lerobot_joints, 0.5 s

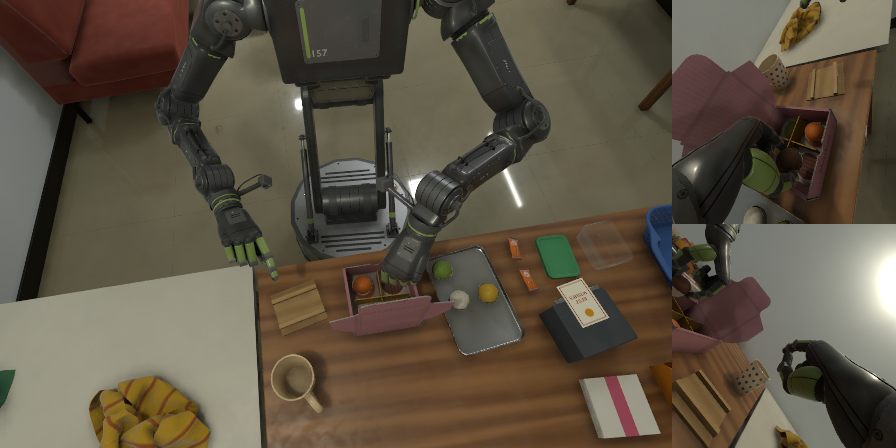R joints 1 42 -17 117 14 -17 9, 518 -206 145, 76 12 -63, 51 48 71, 0, tips 33 78 94, 29 110 121, 5 40 64, -10 37 59, -22 37 55. L joints 50 31 -55 98 48 -71 16, 519 81 90, -4 3 -100, -80 60 5, 18, tips 15 -23 125, 15 -69 125, 6 -43 72, -10 -40 64, -21 -39 57. Torso joints 421. Base. Camera 795 -14 876, -45 -3 -89, 5 100 -6
{"right_j1.pos": 1.1, "right_j2.pos": 42.3, "right_j3.pos": -16.8, "right_j4.pos": 117.5, "right_j5.pos": 13.6, "right_j6.pos": -17.0, "right_j7.pos": 9.1, "right_grip.pos": 0, "right_thumb_x.pos": 32.5, "right_thumb_y.pos": 77.6, "right_thumb_z.pos": 94.1, "right_index_x.pos": 29.2, "right_index_y.pos": 109.6, "right_index_z.pos": 121.4, "right_middle_x.pos": 5.5, "right_middle_y.pos": 40.4, "right_middle_z.pos": 63.9, "right_ring_x.pos": -10.0, "right_ring_y.pos": 37.3, "right_ring_z.pos": 59.1, "right_little_x.pos": -21.8, "right_little_y.pos": 37.1, "right_little_z.pos": 54.6, "left_j1.pos": 50.2, "left_j2.pos": 30.7, "left_j3.pos": -55.0, "left_j4.pos": 98.2, "left_j5.pos": 48.2, "left_j6.pos": -71.5, "left_j7.pos": 16.0, "left_grip.pos": 18, "left_thumb_x.pos": 15.2, "left_thumb_y.pos": -23.2, "left_thumb_z.pos": 124.6, "left_index_x.pos": 15.2, "left_index_y.pos": -68.8, "left_index_z.pos": 125.2, "left_middle_x.pos": 6.2, "left_middle_y.pos": -43.1, "left_middle_z.pos": 71.6, "left_ring_x.pos": -9.6, "left_ring_y.pos": -40.1, "left_ring_z.pos": 63.7, "left_little_x.pos": -21.5, "left_little_y.pos": -39.4, "left_little_z.pos": 57.2, "t1.pos": 420.6, "forward.pos": 0.0, "left.pos": 0.0, "turn_left.pos": 0.0}

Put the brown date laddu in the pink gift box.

{"right_j1.pos": 1.0, "right_j2.pos": 42.2, "right_j3.pos": -16.9, "right_j4.pos": 117.3, "right_j5.pos": 13.5, "right_j6.pos": -16.9, "right_j7.pos": 9.0, "right_grip.pos": 0, "right_thumb_x.pos": 33.2, "right_thumb_y.pos": 78.0, "right_thumb_z.pos": 94.0, "right_index_x.pos": 29.2, "right_index_y.pos": 109.5, "right_index_z.pos": 121.4, "right_middle_x.pos": 5.5, "right_middle_y.pos": 40.4, "right_middle_z.pos": 63.7, "right_ring_x.pos": -10.0, "right_ring_y.pos": 37.3, "right_ring_z.pos": 58.9, "right_little_x.pos": -21.6, "right_little_y.pos": 36.9, "right_little_z.pos": 55.4, "left_j1.pos": 46.1, "left_j2.pos": 30.3, "left_j3.pos": -57.6, "left_j4.pos": 94.0, "left_j5.pos": 45.0, "left_j6.pos": -64.3, "left_j7.pos": 14.7, "left_grip.pos": 16, "left_thumb_x.pos": 15.1, "left_thumb_y.pos": -24.2, "left_thumb_z.pos": 123.8, "left_index_x.pos": 15.3, "left_index_y.pos": -67.1, "left_index_z.pos": 124.8, "left_middle_x.pos": 6.2, "left_middle_y.pos": -43.2, "left_middle_z.pos": 72.2, "left_ring_x.pos": -9.6, "left_ring_y.pos": -40.2, "left_ring_z.pos": 63.6, "left_little_x.pos": -21.3, "left_little_y.pos": -39.4, "left_little_z.pos": 57.1, "t1.pos": 421.6, "forward.pos": 0.0, "left.pos": 0.1, "turn_left.pos": 0.0}
